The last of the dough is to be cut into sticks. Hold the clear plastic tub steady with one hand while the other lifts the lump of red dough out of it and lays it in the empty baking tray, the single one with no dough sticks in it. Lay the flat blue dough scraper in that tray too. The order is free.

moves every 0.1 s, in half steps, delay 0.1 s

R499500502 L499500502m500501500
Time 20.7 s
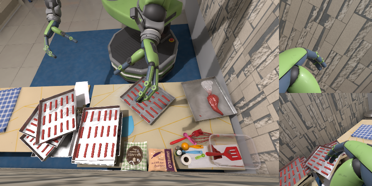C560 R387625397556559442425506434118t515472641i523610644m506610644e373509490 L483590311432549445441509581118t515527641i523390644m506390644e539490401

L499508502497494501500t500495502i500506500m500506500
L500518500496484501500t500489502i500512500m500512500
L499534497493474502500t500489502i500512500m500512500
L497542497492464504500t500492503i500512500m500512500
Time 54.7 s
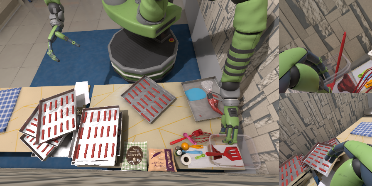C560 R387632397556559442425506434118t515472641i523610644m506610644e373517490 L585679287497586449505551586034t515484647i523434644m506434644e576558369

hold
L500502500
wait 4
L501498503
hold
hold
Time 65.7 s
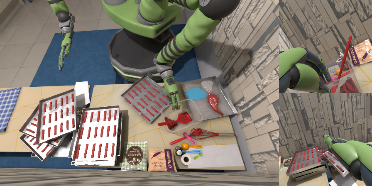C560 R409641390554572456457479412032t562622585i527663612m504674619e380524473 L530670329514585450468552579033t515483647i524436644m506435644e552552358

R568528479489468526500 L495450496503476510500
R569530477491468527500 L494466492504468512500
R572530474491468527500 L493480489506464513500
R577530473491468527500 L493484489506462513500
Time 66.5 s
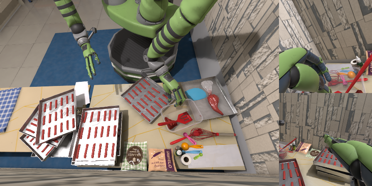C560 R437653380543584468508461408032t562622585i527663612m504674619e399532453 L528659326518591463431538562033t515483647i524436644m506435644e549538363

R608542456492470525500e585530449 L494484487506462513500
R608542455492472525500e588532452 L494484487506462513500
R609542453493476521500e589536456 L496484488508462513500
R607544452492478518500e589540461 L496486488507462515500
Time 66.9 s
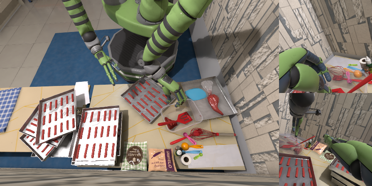C560 R456662372535589471531459414032t562622585i527663612m504674619e415539444 L527656324518594471415529544033t515483647i524436644m506435644e548535364

R608542450492478518500 L496484488506462515500
R608542450492480518500 L495486490506462515500
R605540451492480516500 L495486490506462515500
R600540456493482515500 L496484488507462515500
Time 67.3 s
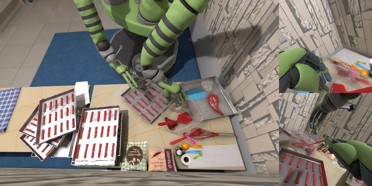C560 R476670362528592471548461421032t562622585i527663612m504674619e431548437 L526654322515597479404519522033t515483647i524436644m506435644e548533365

R580532464494484513500 L496484488507462515500
R560524474495488509500e551530492 L496484488507462515500
R532512486496494505500e532514498 L496486488506462515500
L498486489506462513500
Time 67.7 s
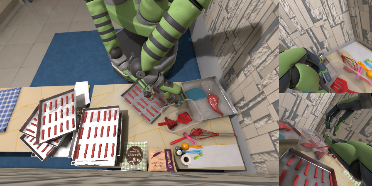C560 R490676355524593471558462428032t562622585i527663612m504674619e441555435 L525651320509599487400509498033t515483647i524436644m506435644e549533366

L498486489508464513500e513508500
L497486490508464513500e515508501
L499488491506468513500
L498492493503474510500
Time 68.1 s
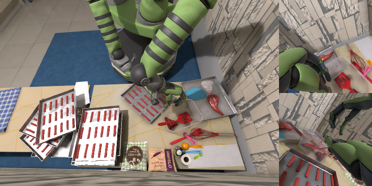C560 R491676355524593471558462428032t562622585i527663612m504674619e441555435 L524648318503600493403501474033t515483647i524436644m506435644e551534366

L499494497
L500498500501494503500
hold
hold
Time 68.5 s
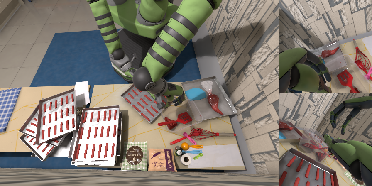C560 R491676355524593471558462428032t562622585i527663612m504674619e441555435 L523647317500600495406498466033t515483647i524436644m506435644e551535366

hold
R511506487
R523512470
R537522453
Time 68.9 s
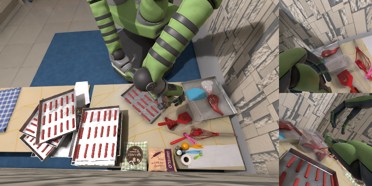C560 R492677352524593471558462428032t562622585i527663612m504674619e442557434 L523647317500600495406498466033t515483647i524436644m506435644e551535366

R544528445
R537536453
R525540469
R513536486
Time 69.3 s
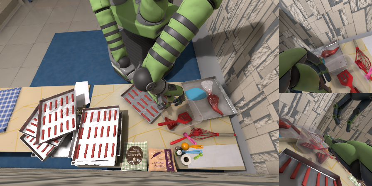C560 R499683344524593471558463428032t562622585i527663612m504674619e445569432 L523647317500600495406498466033t515483647i524436644m506435644e551535366

R506526496
R500518500
R499516502
R499512502
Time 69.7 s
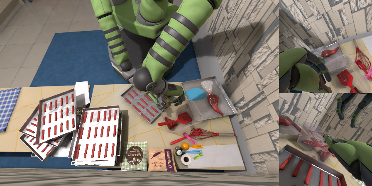C560 R500687343524593471558462428032t562622585i527663612m504674619e445574432 L523647317500600495406498466033t515483647i524436644m506435644e551534366

L499500502
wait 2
Rm500499501
hold
R499502502i501499501m499499502
hold
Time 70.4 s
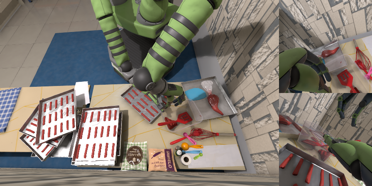C560 R500688343524592470558462428032t562622585i527663611m504674618e445574431 L523647317500600495406498466033t515483647i524436644m506435644e551535366

Ri500498501
R499502502i500498502
Rm500499501
Ri500498503
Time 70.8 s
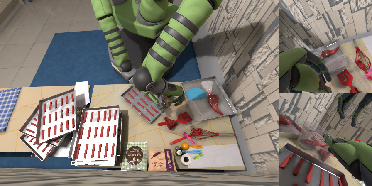C560 R500688343524592470558462428032t562622585i527663611m504675618e445574431 L523647317500600495406498466033t515483647i524436644m506435644e551535366

Ri500498502 L501504503
Ri500498502m499498502 L504520501496500499500
L508540501492500497500
Ri500498502 L511566499487500495500
L513586498485500495500
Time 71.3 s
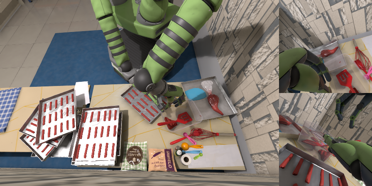C560 R500688343524592470558462428032t562622585i527662612m504674618e445574431 L524652317501600492406498466033t515483647i524436644m506435644e551538364

Ri500498503 L510592497489500496500e504560470
L508586496492500497500
Rm500498502 L506580494
L503578492
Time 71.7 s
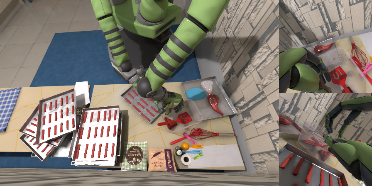C560 R500688343524592470558462428032t562622585i527662612m504674619e445574431 L526669316503599486406498466033t515483647i524436644m506435644e551549358

L503574491
L503570492
L504554495
Ri500498502 L501540496e503532492
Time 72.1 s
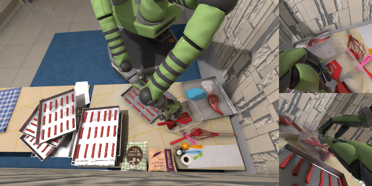C560 R500688343524592470558461428031t562622585i527662613m504674619e445574431 L527682314503599485406498466033t515483647i524436644m506435644e549559354

L501530498
L501528498
L501528498
L503528499
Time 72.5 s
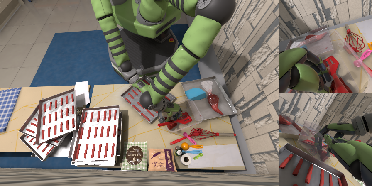C560 R500688343524592470558461428031t562622585i527662613m504673619e445574431 L527688313503599485406498466032t515484647i523437643m506435644e549564353

Rm499499501 L502524501i500497501
Ri499499501 Li500495502
L502514501499500502500i500494502
L502512501t500501500i501493502
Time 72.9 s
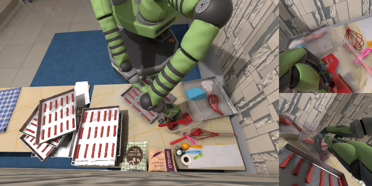C560 R500688343524592470558462428031t562622585i527662612m504674619e445574431 L527690313504599485406498466030t515482647i522439643m506435644e549565353

Rm499499502
Li501493502
R499502502 Li501493502
Ri500498502m499499501
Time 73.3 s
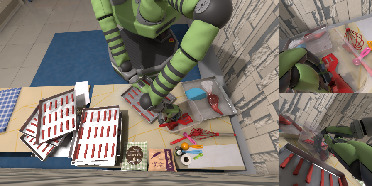C560 R500688343524592470558462428032t562622585i527662612m504674619e445574431 L527690313504599484406498466031t515482647i523437644m506435644e549565353

Rm499498502 Lt501502499i501493501
Rm499499501 Lt501503499
Rm499499502
Lt500497500i500502500m500504500
Rm500498502 L502510501t499491500i500510500m500510500
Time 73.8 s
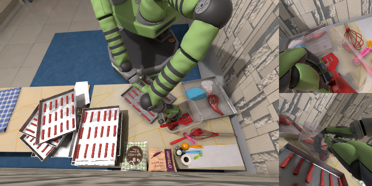C560 R500688343524592470558462428032t562622585i527662612m504675618e445574431 L527690313504599484406498466030t516481647i523435644m506436644e549565353

Rm500495505 L500510500t499489500i500512500m500512500
Rm500496504 L498512499t500496500i499503499m500500499
Ri501498502m500499501 L497510501t501488500i499505497m500502498
Rm499499501 L497510501t501482499i498508496m500504498
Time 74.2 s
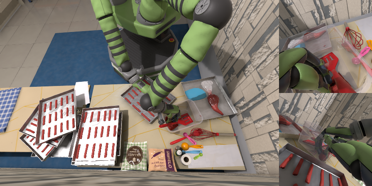C560 R500688343524592470558461429031t562622585i527662612m505674619e445574431 L527691313503599484406498466019t515476647i523441643m506443643e549566353

Ri501498502 L497510501t501482499i499510497
Ri500498503 L497510501
L497510501t501485499i499507498m499504499
L497512501i499507498m499505499
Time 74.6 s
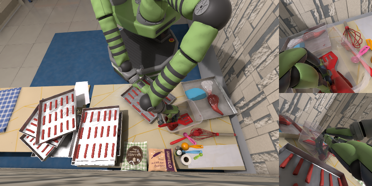C560 R500688343524592470558461428031t562622585i528662613m504674619e445574431 L526691312503599484406497466008t515469646i523446642m506446643e548566352

Ri499499502 L497512501t501486499i499507498
L497512501i499507498m500505499
Ri500500501 L497512501t500488500
Ri500499501m499498502 Lt500490500i499505499
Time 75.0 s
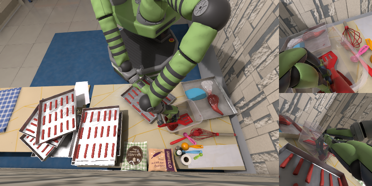C560 R500688343524592470558461428032t562622585i527663613m504674619e445574431 L526691312503599484406498466006t515468646i523448642m506447643e548567352

Ri500498502 Lt500492500i499504500m500503500
Ri500499501 Lt500492500
Rm500499501 Lt500493499i500503499
Ri500500499 Lt500494500m500502499
Lt500495500i500502499
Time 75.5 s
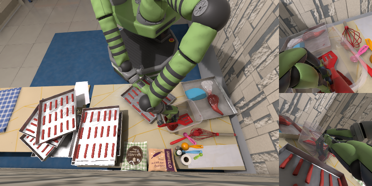C560 R500688343524592470558461429031t562622585i527661614m504673619e445574431 L526691312503599484406498466006t515469646i523448643m506448644e548567352

Ri500500499 Lt500496500i500501500
Ri500500498m499500500 Lm500501500
Ri500501498m500501500 Lt500494500i500502500m500502500
Ri500501497 L500510506504500501500t500492500i499503499
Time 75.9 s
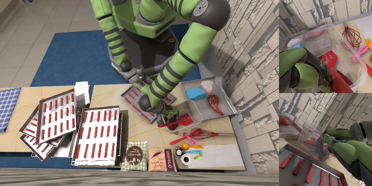C560 R500688343525592470558461429031t562622585i527661614m504674619e445574431 L525691312503599484406497466007t515470646i523447643m506448643e548567352

Ri500502496 L500506513510506501500t501486500i499506498m500504499
Ri501503494m500501498 L499500521518510504500t501483499i498508497m500505498
Ri501504493m500500499 L501494528521514505500
Ri501504492m500499500 L503490528521520505500
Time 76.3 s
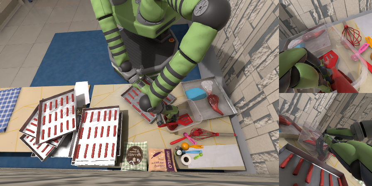C560 R500688343525592470558461428032t562622585i527662612m504675619e445574431 L525691314501600491405498469005t516468647i523448643m506448644e549566353

Ri501505491m500500499 L503490522516530501500
Ri500502495 L504490514508538501500t500489499i499506498m500504498e510480508
Ri499497504m500501498 L505492510502542501500t499493500i500504499m500503499
Ri499497505 L508494509500542500500t499491499i499505498
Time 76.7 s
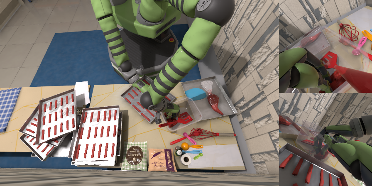C560 R500688343525592470558461429034t562622585i528667605m505674620e445574431 L526689318499600500401499489004t516467646i523448643m506448643e551562354

Ri500497505m499501497 L508496507500544500500t500490499i499507497m500504498
Ri500498503m499501497 L508496507500544500500t500488499
Rm499501496 L508496507500544500500t500487499i499508497m499505498
Rm499503494 L508494507500544500500t500488499e514476513
